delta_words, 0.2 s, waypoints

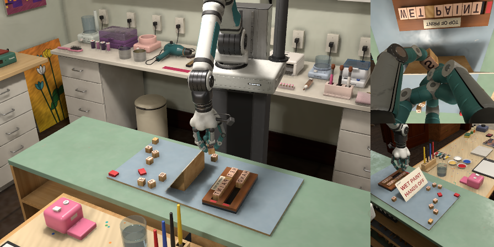R 54 767 1294, 9 100 1, -99 9 -8, 18, tips 0 -26 148, -14 4 118, 7 11 148, -7 11 148, 20 7 91. Base. Camera 927, -2 46 89, 100 4 0

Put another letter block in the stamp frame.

R right 51 down 17 near 37 cw 15 tipright 1 close 15t500505498i497501496m498496498r502496498l500500502 B500500500
